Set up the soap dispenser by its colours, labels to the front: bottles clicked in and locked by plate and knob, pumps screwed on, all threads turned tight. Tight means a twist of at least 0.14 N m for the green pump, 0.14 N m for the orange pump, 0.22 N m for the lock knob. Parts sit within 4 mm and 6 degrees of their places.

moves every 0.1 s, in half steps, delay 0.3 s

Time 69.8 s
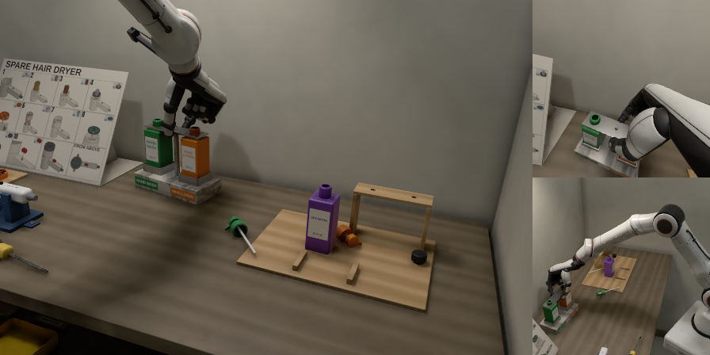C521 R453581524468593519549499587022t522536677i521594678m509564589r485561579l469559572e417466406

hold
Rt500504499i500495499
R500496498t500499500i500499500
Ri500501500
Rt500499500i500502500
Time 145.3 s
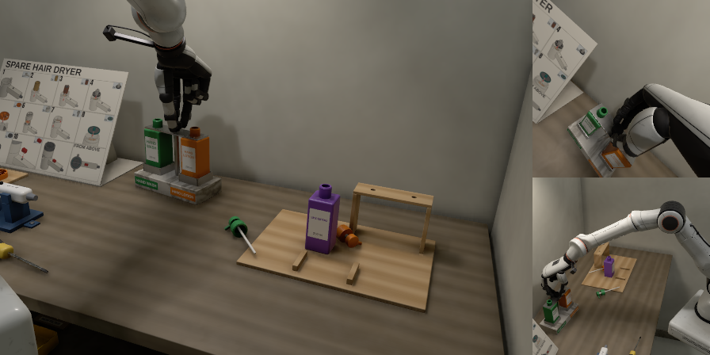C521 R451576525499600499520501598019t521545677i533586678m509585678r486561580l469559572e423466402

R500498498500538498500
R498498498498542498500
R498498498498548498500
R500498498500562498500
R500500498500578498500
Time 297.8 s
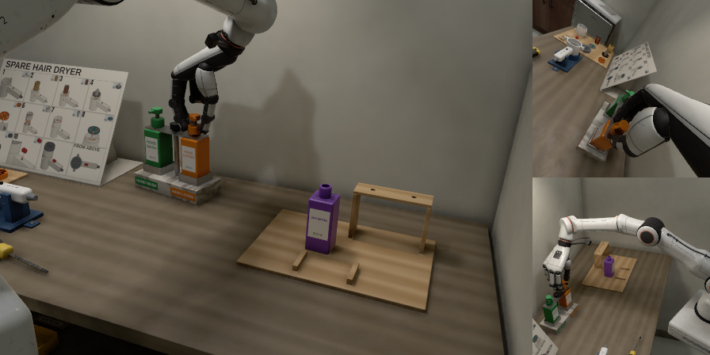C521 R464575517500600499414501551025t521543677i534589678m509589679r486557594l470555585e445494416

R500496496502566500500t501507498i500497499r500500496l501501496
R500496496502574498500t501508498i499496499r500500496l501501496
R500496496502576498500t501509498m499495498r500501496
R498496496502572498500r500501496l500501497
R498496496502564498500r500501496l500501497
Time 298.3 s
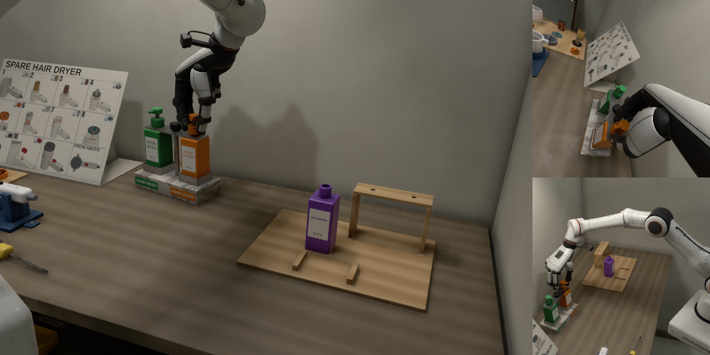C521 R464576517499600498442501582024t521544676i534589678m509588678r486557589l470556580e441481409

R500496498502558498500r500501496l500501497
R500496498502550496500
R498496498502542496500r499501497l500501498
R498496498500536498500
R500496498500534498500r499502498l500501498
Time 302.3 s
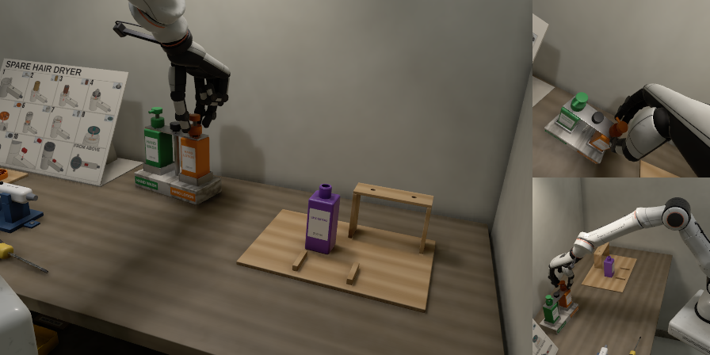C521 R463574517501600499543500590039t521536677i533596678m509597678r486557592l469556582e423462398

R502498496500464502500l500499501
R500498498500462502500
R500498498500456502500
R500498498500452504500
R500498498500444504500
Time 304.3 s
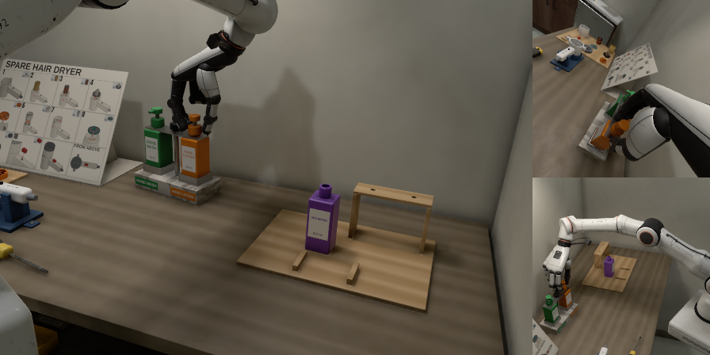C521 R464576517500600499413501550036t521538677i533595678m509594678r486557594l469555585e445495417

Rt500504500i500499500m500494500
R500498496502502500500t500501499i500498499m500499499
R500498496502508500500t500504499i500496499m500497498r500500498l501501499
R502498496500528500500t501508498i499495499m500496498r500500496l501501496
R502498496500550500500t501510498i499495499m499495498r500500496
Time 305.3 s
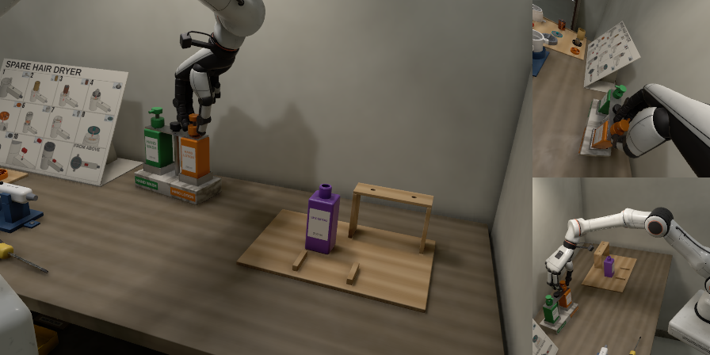C521 R464576517500600499442501582024t521544676i534589678m508588678r486557589l470557580e441480409

R500496498502558498500
R498496498502548496500i499494498r499501496l500501497
R498496498500542496500
R498496498500538498500
R500496498500534498500r500502499l500501499
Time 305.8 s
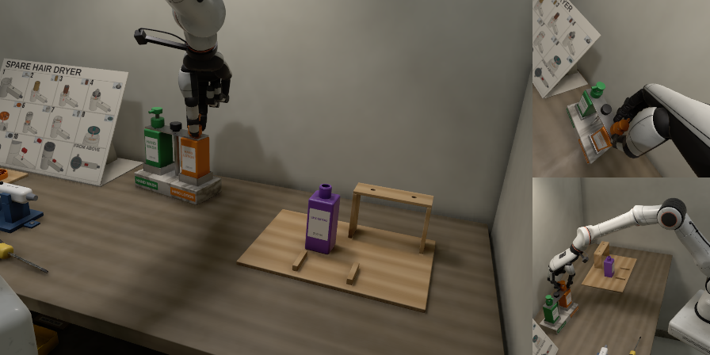C521 R464576517499600499501501600023t521544676i534589678m508588678r486558583l470558575e431466400

R498496498500532498500
R498496498500534498500
R498496498500534498500i499495499r500502499
R498496498500534498500
R498496498500538498500
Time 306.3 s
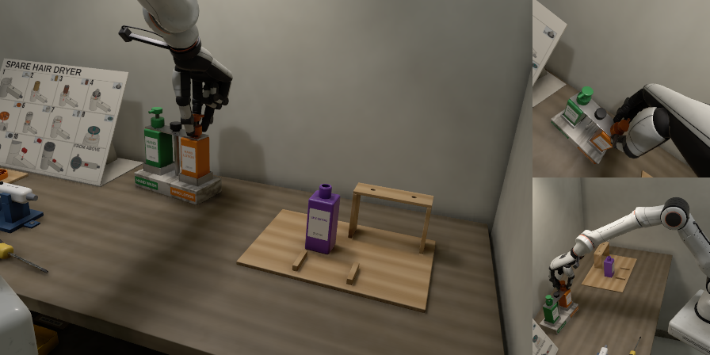C521 R463576517499600499535501594023t521544676i534589678m508588677r486560580l469560572e426463398

R500496498500542498500
R498496498500548498500
R498496500500562498500
R500496500498572498500
R500496500498578498500
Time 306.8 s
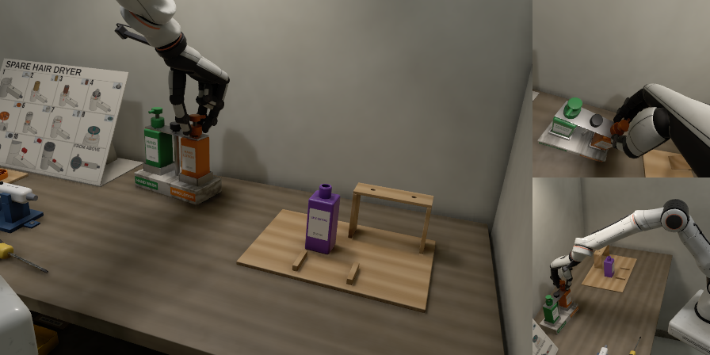C521 R463576517499600500567501575023t521544676i534589678m508588678r486561579l469560572e421463400

R498498500498582498500
R498498500498578498500
R500496500498572498500
R498496498498550500500
R498498498498522500500t504510497m501498499
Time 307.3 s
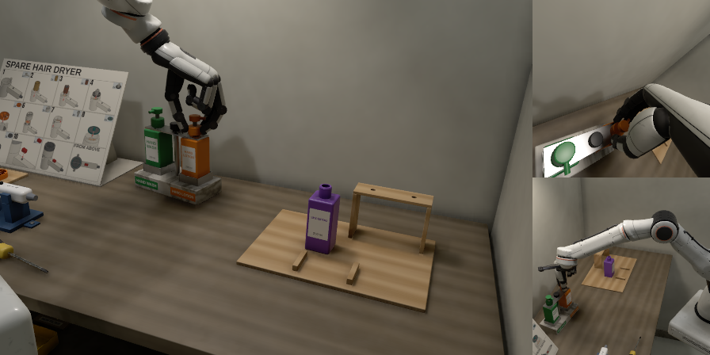C521 R463576518500600501599500513023t520543676i534588678m508588677r486561579l469560572e416472410

R500496498498506500500
R500496498
hold
Rt502504499i500498499m500498499
R500496498500504500500t499500500i500500501m499500500
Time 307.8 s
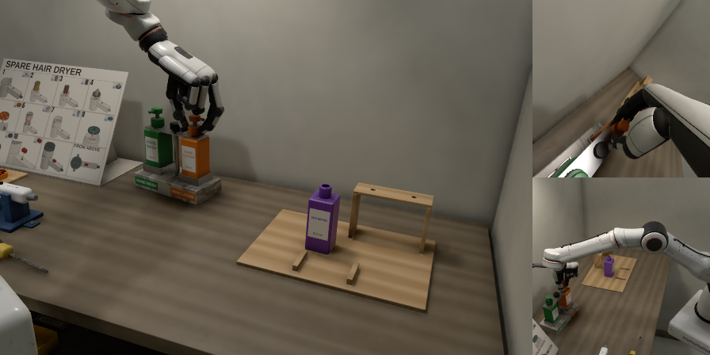C521 R463576518501600500598499482023t520543676i534588678m509588678r486561579l469560572e416483419

R500494498500492500500t500499500i500501500m500501500
R500492498498462502500t500499500i500502500m500502500
R500488496500436502500t501498500i500502499m501502500
R499488494502424500500t500498500i500503500m500503500
R497488494502420500500t501494500i500506500m500506500r500497504l501497503
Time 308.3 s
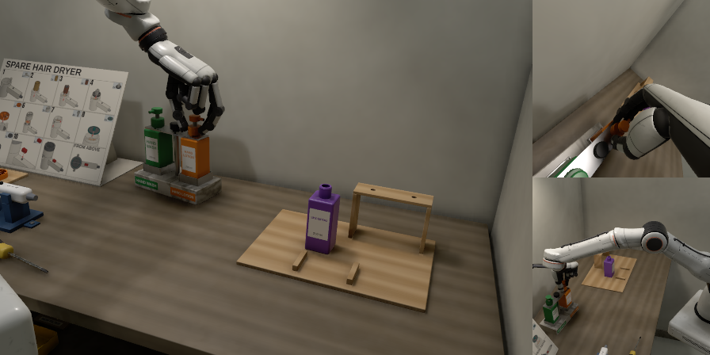C521 R463576518501600500599499488026t520542676i534589679m509590678r486561579l469560572e416482419

R499492494500424500500t501496500r500498504l500498504
R501496494502428502500t501498500r500497509l501497508
R500498496502432502500r500500506l500499505
R502496496502444502500r500499504
R502496496502452502500r500500503l501500502
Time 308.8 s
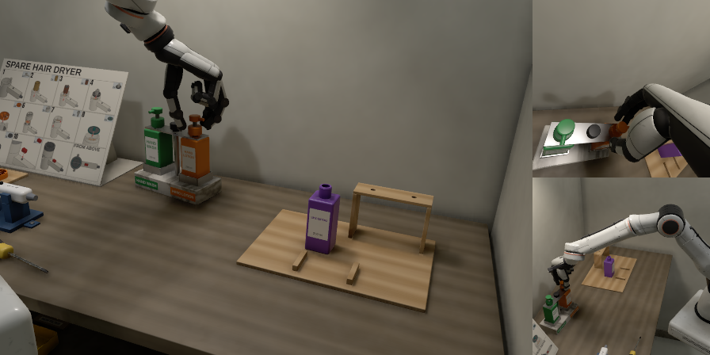C521 R463574518501600498583500556039t521536676i534596678m509596678r486559583l469558576e418466405

R502496496502460502500l501500502
R502498496502464502500r500500503l501500502
R502498496502464502500r500500503l500500502
R504498496500466502500r500499502l500500502
R502498498500466502500r500499502
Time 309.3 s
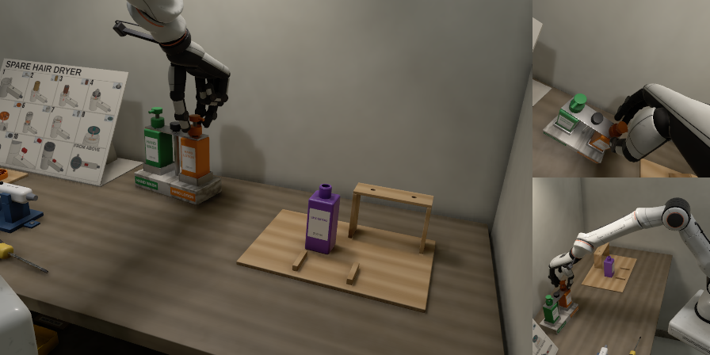C521 R463574517501600499547501589039t521536676i534596678m509596678r486558591l469556582e422462398

R502500498500464502500l501499501
R500500496500462502500
R500498498502460502500
R500496498502456502500
R502498498500448502500
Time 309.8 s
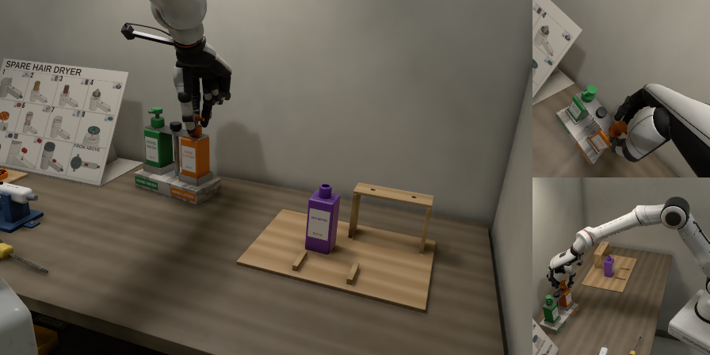C521 R464574517501600499515501599039t521536676i534596678m509596678r486557594l470556584e427463398

R500498498500440504500
R500500498500434504500
R500502498500426504500
R500506498500422504500
R500508498498426504500
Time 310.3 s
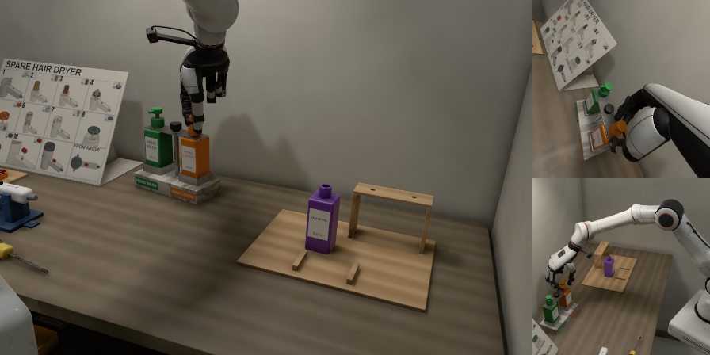C521 R464574517502600499467501594039t521536676i534596678m509596678r486557594l470555584e434469402

R500506498498432502500
R500504498498454502500
R498502496498480504500
hold
hold
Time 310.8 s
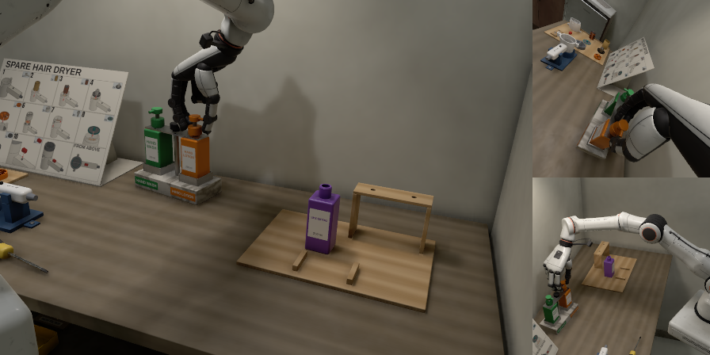C521 R464576518502600500415502553039t521536676i534596678m509596678r486557594l470555584e444489414

Rt500499500i500499500
Rt500504500i500495500m500495500
Ri500495500
Ri500494500m500495500
Rt500503500i500494500m500495500
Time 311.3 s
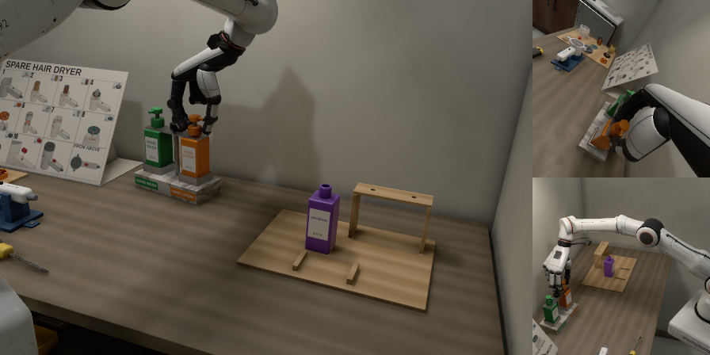C521 R464576517500600499413501549038t521536676i534596678m509596678r486557594l470555584e445495417

Ri500499500m500495500
Rt500499501i500498500m500499500
Rt501505499i499495499m500498499r500500498l500500499
Rt501511498i499492498m500495498r500500496l501500496
Rt501512497m500495498r500500496
R502498496500502498500t501512497i499491497m499493497r500500496l501501496
Rr500500496l501501496
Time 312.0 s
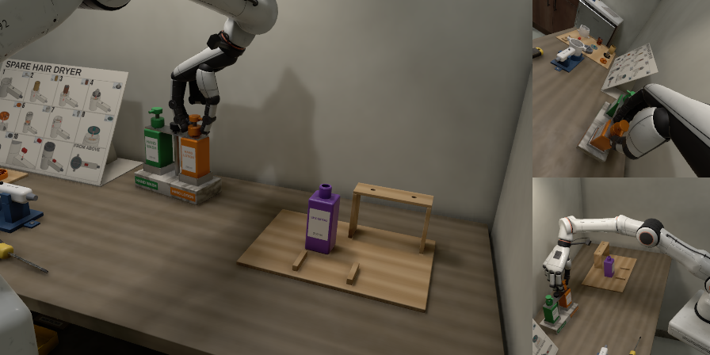C521 R464576517500600499413500549028t521540677i534589679m509590678r486557594l470555584e445495417

R500496498500502500500t501512497m500492497r500500496
R500496498500502500500t501514496i498490497r499501496l500501497
R500496498500502498500r499501496l500501497
R500496496500504498500m499492497r500501496l500501497
Rr500501497l500501497
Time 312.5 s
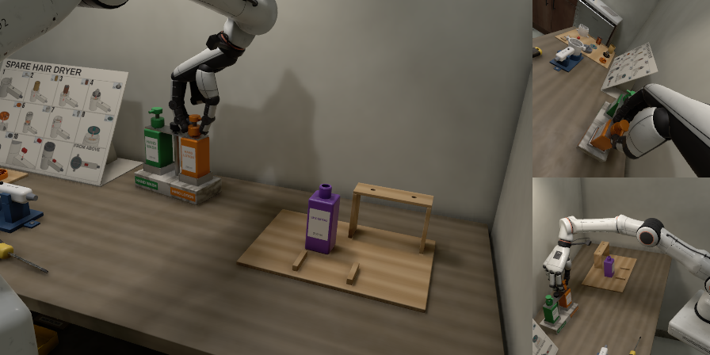C521 R464576517500600499414500550024t521543676i535588678m509589677r487557587l471556578e445495417

R502496496500518498500
R502496498500540498500r499502498l500501498
R500494498502558498500t502515496i498489497m500492497l500501499
R500494496502572498500r499502499
R500494496500576498500r500502499
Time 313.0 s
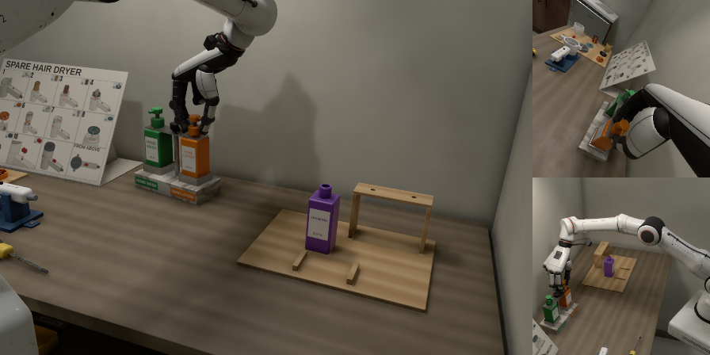C521 R464576517499600499418500557024t521543676i535588678m509588677r486558581l469558573e445491415

R500494498500572496500
R500494498502568496500
R500494496502562496500
R500496498500550496500
R500496498498544496500
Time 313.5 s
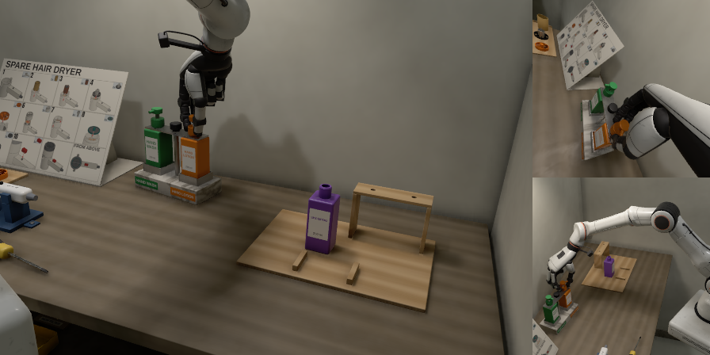C521 R464576517499600499468501595024t521543676i535588678m509588677r486561580l469559572e436471403

R500494498498540496500
R500494498498536498500
R500496498498534498500
R500496498498534498500
R500494498498534498500
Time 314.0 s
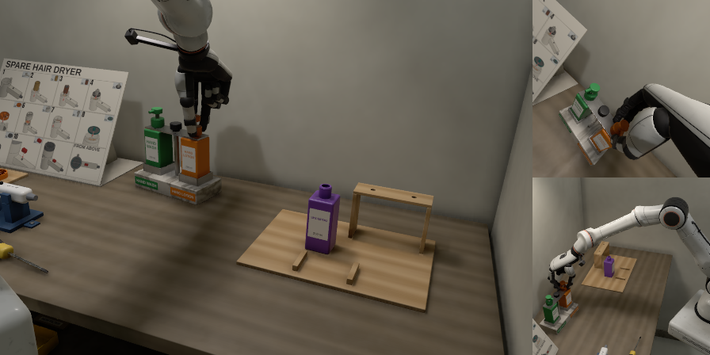C521 R463576517500600500517500599024t521543676i535587678m509588677r486561580l469559572e428464399

R500494498498534498500
R500496498498536498500t505516496
R500496498496542500500
R502496496496546500500
R502496496498550498500t507516496
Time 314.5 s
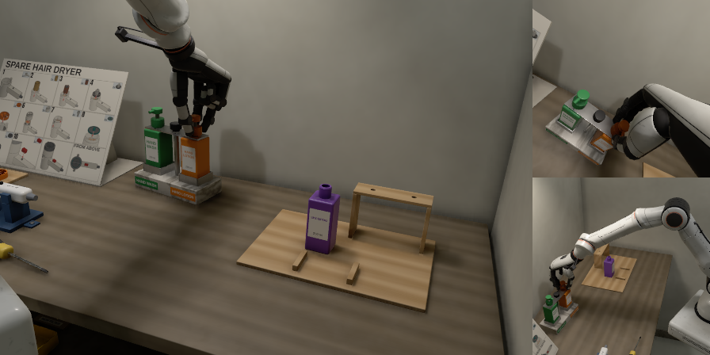C521 R463576517500600501547499588023t519543676i535586678m509588677r486561580l469559572e423463398

R502494496498548498500
R504494496498532498500
R502496496500512498500
hold
hold
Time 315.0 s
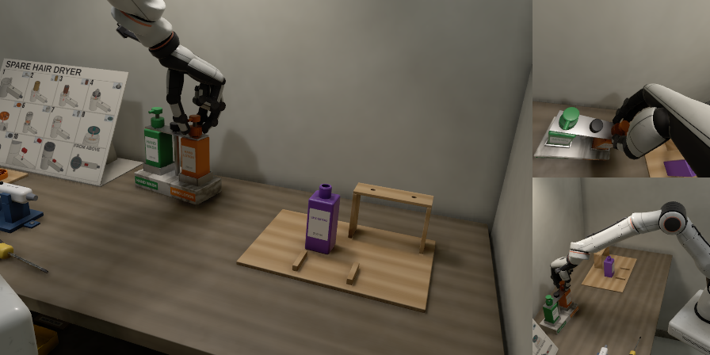C521 R463576518499600500579500562022t519544676i535585678m509589678r486561580l469559572e419465403

R501496494498514500500
R501496494498528500500
R502496496500532500500t508516496i497493497m499490496
R501496494500530500500
R501496494500518500500
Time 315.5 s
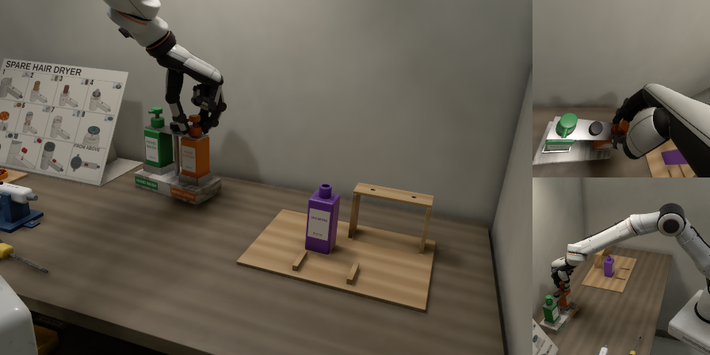C521 R463576518500600500584500554022t519544676i535585678m509589678r486561580l469559572e418466404

hold
hold
R501496492498502500500t503511497i499495499m500492497
Rt501504499i500498499m500497499
Rt500499500i500501500m500501500
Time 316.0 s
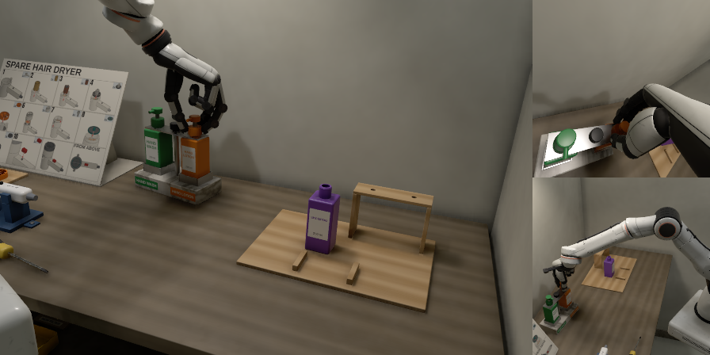C521 R463576518500600500593500537022t523544676i534584677m509589678r486561580l469559572e417469407

Rt500499500m500501500
R501498494t500498500i499501500m500502500
Rt500498500i499501500m500503500
Rt499495500i500507500m500506500r500499502l500499502
Rt499490500i500513500m500508500r500498506
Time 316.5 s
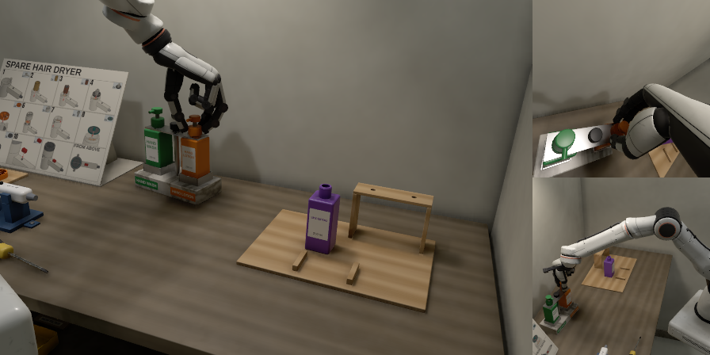C521 R463576518500600500593500536026t523542676i535587678m509591678r486561580l469559572e417469407

Rt499493500i500512500r500498505l501497507
Rt499497500i500506500r500498509l501499504
Rl502497505
R500496498i500499500r500499506l501498504
R500494498l501498504
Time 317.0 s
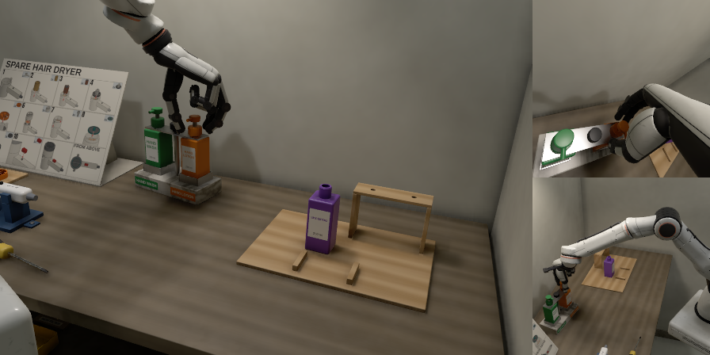C521 R463576517500600500593500536045t522532676i534599678m509599678r486559585l469557576e417469407

R500490496500498500500r500500502
R500484496500496500500l500501502
R500478496
R500474498l500501502
R500468498
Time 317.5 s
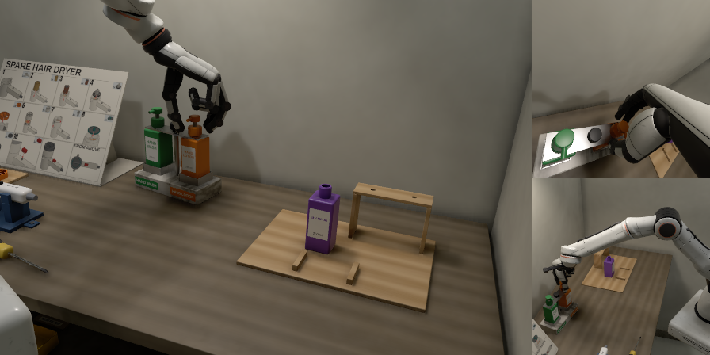C521 R463575518500600499593500537046t522533676i534600678m509600678r486557593l470554582e417469407

R500462496
R500458498
R500458498
R500462496
R499458494
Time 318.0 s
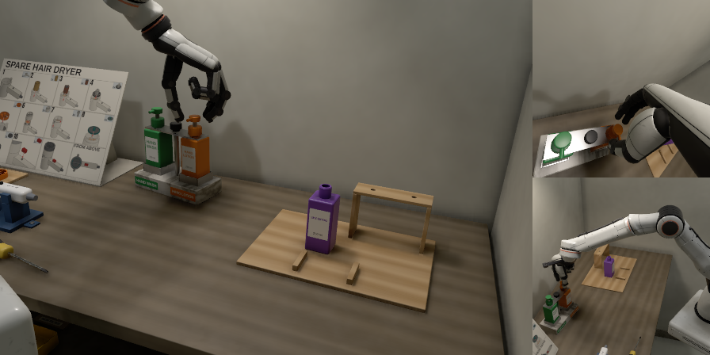C521 R463568518500600499593500538046t522533676i534600678m509600678r486557593l470555585e417466405

R494446478
R486436461
R481438446
R479444444
R484460453
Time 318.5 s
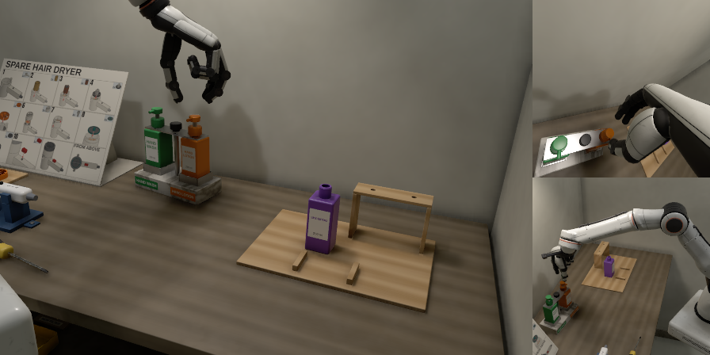C521 R463556516500600499593500538046t522533676i534600678m509600678r486557593l470555585e416463400

R489474467
R497488484
R499494494
hold
R502498496500500500500
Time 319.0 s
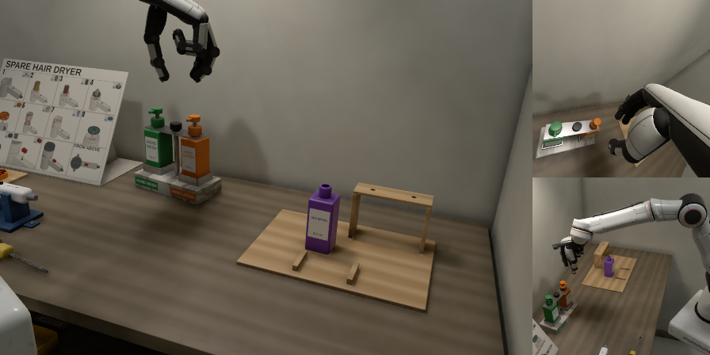C521 R458543504500600500592500538046t522533676i534600678m509600678r486557593l470555585e413454387

hold
hold
R500498498
hold
hold
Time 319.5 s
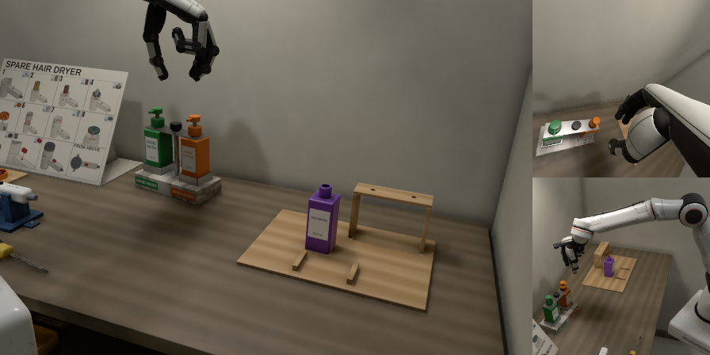C521 R458543504500600500593500538046t522533676i534600678m509600678r486557593l470555585e413454387

R500498496
hold
hold
hold
hold
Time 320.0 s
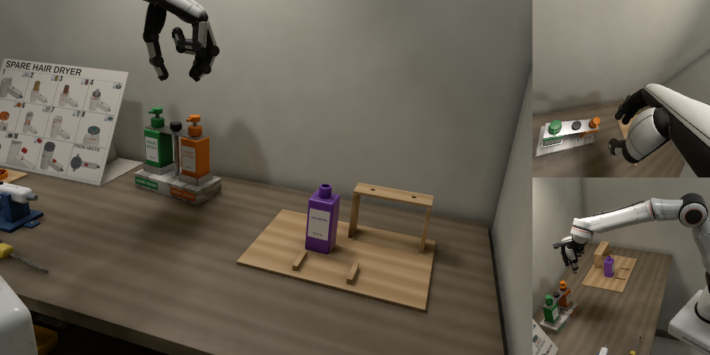C521 R458543504500600500593500538046t522533676i534600678m509600678r486557593l470555585e413454387

done
